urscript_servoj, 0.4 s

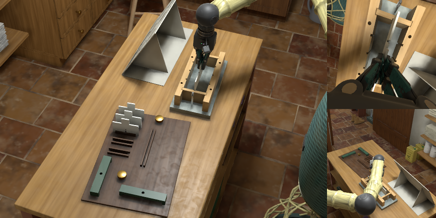R joints 128 61 55 118 104 81 -40, 638 -318 133, 1 -1 -100, 100 2 1, 3. Torso joints 526. Camera 345 1178 1415, 20 -67 -72, -95 -31 2
servoj([2.2262, 1.0572, 0.9636, 2.0538, 1.8236, 1.4200, -0.7051])
rq_move(248)
set_torso([0.526])

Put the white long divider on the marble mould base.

servoj([2.2153, 1.0591, 0.9551, 2.0568, 1.8111, 1.4050, -0.7030])
rq_move(254)
